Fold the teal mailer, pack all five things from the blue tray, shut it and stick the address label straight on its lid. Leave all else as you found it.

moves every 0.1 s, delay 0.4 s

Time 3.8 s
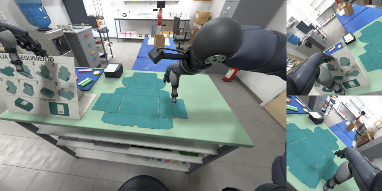C543 R521563325500600500492500600096t515488623i521606624m504606625r487607622l472604602e602532299 L398538334500600500508500400096t515512623i521394624m504394625r487393622l472396602e362537257 E496544

hold
R500498500 L500497500
R500492500e500492500 L500492500e500492500
R500483500e500483500 L500484500e500484500
R500477499e500478500 L500477499e500478501
R500473499e500477500 L501473499e501476502
R500476500e500478500 L501476500e501477501
R500479500e500479500 L500480500e500479500
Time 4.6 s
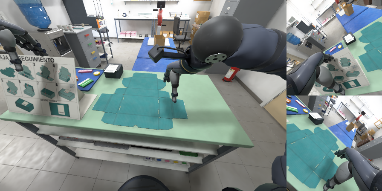C543 R521562325500600500492500600096t515488623i521606624m504606625r487607622l472604602e602533299 L398538334500600500508500400096t515512623i521394624m504394625r487393622l472396602e362538257 E496544

R500480500e500480500 L499480500e500480500
R500481500e500481500 L500480500e500480500
R500481500e500481500 L500481500e500481500
R501482500e501481500 L500481500e500481500
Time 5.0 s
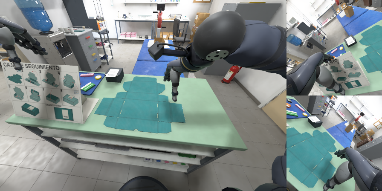C543 R521561325500600500492500600096t515488623i521606624m504606625r487607622l472604602e602532299 L398536334500600500508500400096t515512623i521394624m504394625r487393622l472396602e363538258 E496544

R501486500e501482500 L500485500e498482497
R500493500e501489500 L500493499
hold
hold
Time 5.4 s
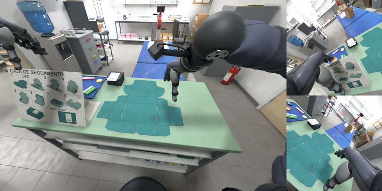C543 R521561325500600500492500600096t515488623i521606624m504606625r487607622l472604602e602532299 L398536334500600500508500400096t515512623i521394624m504394625r487393622l472396602e363538258 E496544

hold
hold
L501499500
B496500494
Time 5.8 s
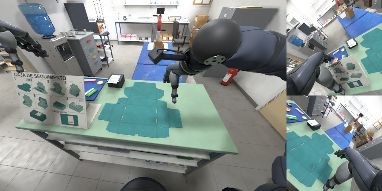C543 R521563325500600500492500600096t515488623i521606624m504606625r487607622l472604602e603532299 L398538334500600500508500400096t515512623i521394624m504394625r487393622l472396602e362538257 E496544

B487500482
R501499498 L501499499 B475501466
B465501452
R504498494 L504496495 B458502442
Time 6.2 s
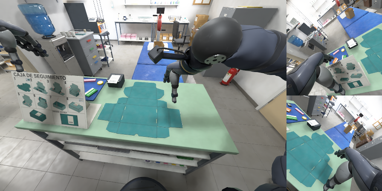C543 R521563325500600500492500600096t515488623i521606624m504606625r487607622l472604602e602532299 L398538334500600500508500400096t515512623i521394624m504394625r487393622l472396602e362537257 E496544

B453503434
B449503429
L499501500 B448503430
R499499499 L499500499 B451503433
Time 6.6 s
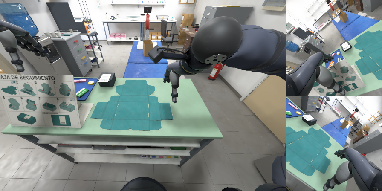C543 R521563324500600500492500600096t515488623i521606624m504606625r487607622l472604602e601531303 L398538334500600499508499400096t515512623i521394624m504394625r487393622l472396602e361537256 E496544

B456503439
B462502450
R498501503 B471501463
L497502502 B482501476
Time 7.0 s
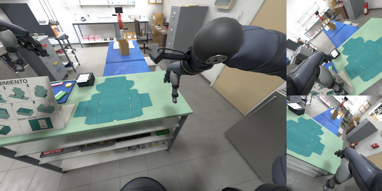C543 R521563324500600500492500600096t515488623i521606624m504606625r487607622l472604602e600532304 L398538334500600500508500400096t515512623i521394624m504394625r487393622l472396602e361537256 E496544

L496502502 B493501489
R498501503 L497502502 B503500492
B512500484
L501501503 B520500470
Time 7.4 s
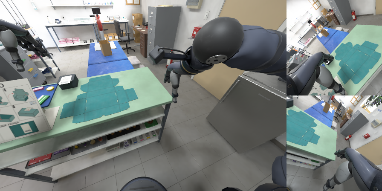C543 R521563325500600501492499600096t515488623i521606624m504606625r487607622l472604602e601532302 L398538334500600500508500400096t515512623i521394624m504394625r487393622l472396602e361537258 E496544

B527500458
L503500503 B533499447
R502500502 L503500503 B539498437
R502500501 B544498431
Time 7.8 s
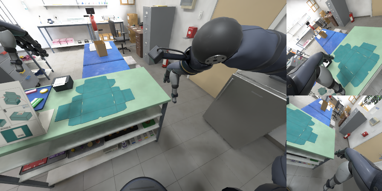C543 R521563325500600500492500600096t515488623i521606624m504606625r487607622l472604602e602532300 L398538334500600500508500400096t515512623i521394624m504394625r487393622l472396602e362538255 E496544

B548497428
B550497423
B550496422
B549496423
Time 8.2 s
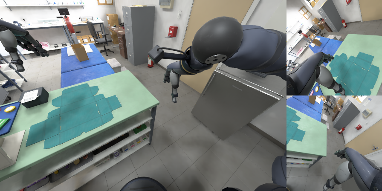C543 R521562325500600500493500600096t515488623i521606624m504606625r487607622l472604602e601532300 L398538334500600500507500400096t515512623i521394624m504394625r487393622l472396602e362537252 E496544

R502500499 L502499499 B547497428
B544497434
B540497439
B534498448
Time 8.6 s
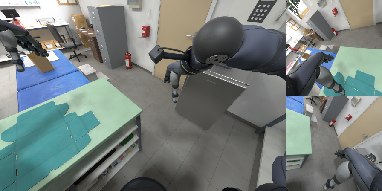C543 R521563324500600500492500600096t515488623i521606624m504606625r487607622l472604602e601532299 L398538334500600499508499400096t515512623i521394624m504394625r487393622l472396602e362537250 E496544

R500499499 L500499498 B528498460
B521499470
B512499482
R498499497 L498499496 B504499495
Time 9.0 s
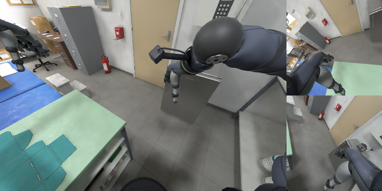C543 R522563324500600500492500600096t515488623i521606624m504606625r487607622l472604602e602532298 L398538334500600499508499400096t515512623i521394624m504394625r487393622l472396602e362537252 E496544

B501499506
B500499516
B499499525
L499501501 B499499534
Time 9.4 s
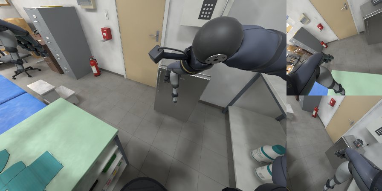C543 R521563324500600500492500600096t515488623i521606624m504606625r487607622l472604602e602532298 L398538334500600499508499400096t515512623i521394624m504394625r487393622l472396602e362537256 E496544

R499500501 B500499543
B500499551
L498500499 B500499559
B500499565
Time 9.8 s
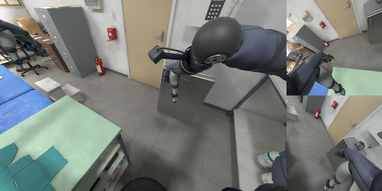C543 R521563325500600500492500600096t515488623i521606624m504606625r487607622l472604602e603532298 L398538334500600500508500400096t515512623i521394624m504394625r487393622l472396602e363537259 E496544

R499500499 L499499499 B500499570
B501499574
B501499577
B500499579
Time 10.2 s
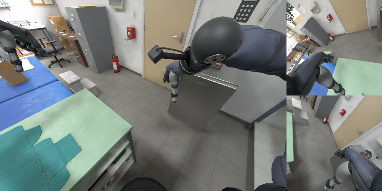C543 R521563325500600500492500600096t515488623i521606624m504606625r487607622l472604602e604532296 L398538334500600500508500400096t515512623i521394624m504394625r487393622l472396602e363538260 E496544

R500499500 L500500499 B500499580
B501499579
B501499577
B500499574
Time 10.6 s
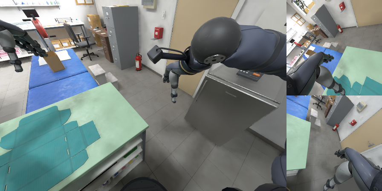C543 R521563325500600500492500600096t515488623i521606624m504606625r487607622l472604602e605531296 L398538334500600500508500400096t515512623i521394624m504394625r487393622l472396602e363538261 E496544

B500499569
B501499563
B501499556
L501500501 B501499549
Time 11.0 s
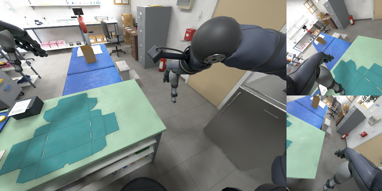C543 R521563325500600500492500600096t515488623i521606624m504606625r487607622l472604602e604531296 L398538334500600500508500400096t515512623i521394624m504394625r487393622l472396602e363538260 E496544

L502500501 B501499541
B501499533
R502500500 B500499523
B500499513
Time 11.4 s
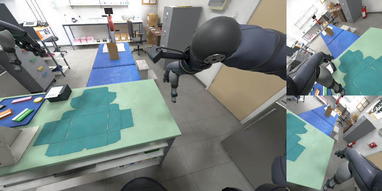C543 R521563325500600500492500600096t515488623i521606624m504606625r487607622l472604602e604531297 L398538334500600500508500400096t515512623i521394624m504394625r487393622l472396602e363538259 E496544

R502500499 L502499501
hold
L501500501
hold
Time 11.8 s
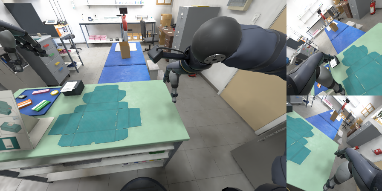C543 R521563325500600500492500600096t515488623i521606624m504606625r487607622l472604602e603531299 L398538334500600500508500400096t515512623i521394624m504394625r487393622l472396602e363538258 E496544

hold
hold
hold
hold
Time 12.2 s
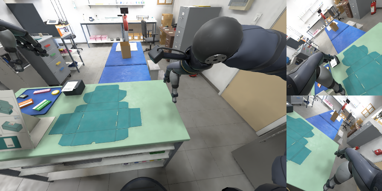C543 R521563325500600500492500600096t515488623i521606624m504606625r487607622l472604602e602532299 L398538334500600500508500400096t515512623i521394624m504394625r487393622l472396602e362537257 E496544

B500500500 E505501
E526506
E553512
E574517
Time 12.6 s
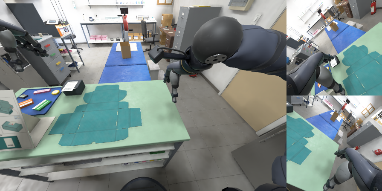C543 R521563325500600500492500600096t515488623i521606624m504606625r487607622l472604602e603532299 L398538334500600500508500400096t515512623i521394624m504394625r487393622l472396602e362537257 E496544

E574517
E552512
hold
hold
